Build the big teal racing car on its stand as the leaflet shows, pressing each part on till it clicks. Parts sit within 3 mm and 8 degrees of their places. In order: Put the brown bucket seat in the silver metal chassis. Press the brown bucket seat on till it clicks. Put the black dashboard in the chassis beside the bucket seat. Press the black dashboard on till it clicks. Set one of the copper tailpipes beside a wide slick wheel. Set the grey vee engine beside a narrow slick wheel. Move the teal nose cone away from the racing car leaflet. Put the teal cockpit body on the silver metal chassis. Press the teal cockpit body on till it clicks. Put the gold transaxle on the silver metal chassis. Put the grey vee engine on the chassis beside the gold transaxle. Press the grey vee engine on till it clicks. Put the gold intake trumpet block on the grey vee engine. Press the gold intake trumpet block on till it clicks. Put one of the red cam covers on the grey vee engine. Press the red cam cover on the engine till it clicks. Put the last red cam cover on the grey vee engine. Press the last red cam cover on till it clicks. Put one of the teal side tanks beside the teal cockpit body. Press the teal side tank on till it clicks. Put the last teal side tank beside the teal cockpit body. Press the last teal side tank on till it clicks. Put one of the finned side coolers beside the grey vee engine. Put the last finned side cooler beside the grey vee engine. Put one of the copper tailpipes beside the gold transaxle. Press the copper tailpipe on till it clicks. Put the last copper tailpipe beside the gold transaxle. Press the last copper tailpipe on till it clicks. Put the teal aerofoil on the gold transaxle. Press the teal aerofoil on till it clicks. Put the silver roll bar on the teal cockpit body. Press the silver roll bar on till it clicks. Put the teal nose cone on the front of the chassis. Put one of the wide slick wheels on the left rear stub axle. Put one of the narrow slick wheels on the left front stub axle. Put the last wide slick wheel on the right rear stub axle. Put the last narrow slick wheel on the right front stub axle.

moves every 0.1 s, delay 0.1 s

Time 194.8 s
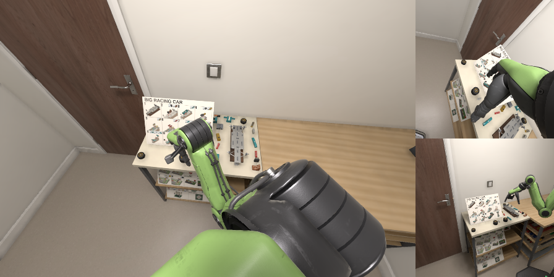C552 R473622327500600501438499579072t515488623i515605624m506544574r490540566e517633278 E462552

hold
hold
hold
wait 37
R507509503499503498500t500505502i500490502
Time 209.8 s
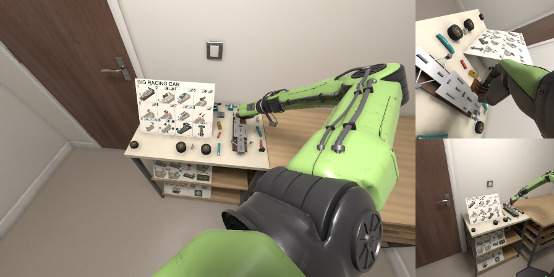C552 R546641394507587549401500514010t515530624i515565625m507544563r490542556e589550321 E462552

R500517500e500516500
R500524500e500522500
R500528501e501525499
R499528501e501525499
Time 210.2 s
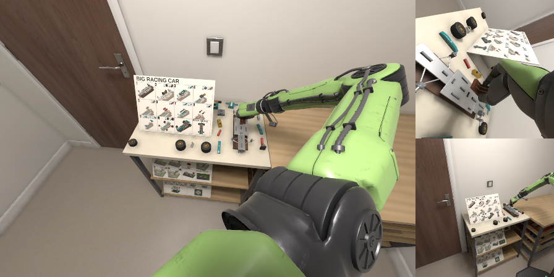C552 R546641394508587549401501515010t515530624i515565625m507544563r490542556e590551321 E462552

R499524501e500523500
R499517502e498519502
R499508502e498510502
hold
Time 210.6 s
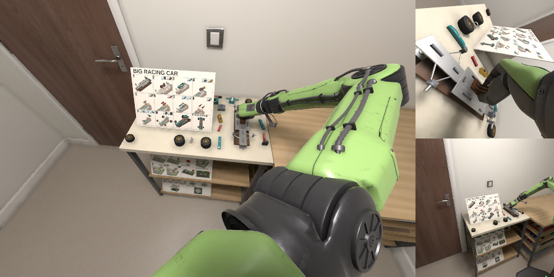C552 R546641394508587549401500514010t515530624i515565625m507544563r490542556e589549321 E462552

hold
hold
hold
R501501500
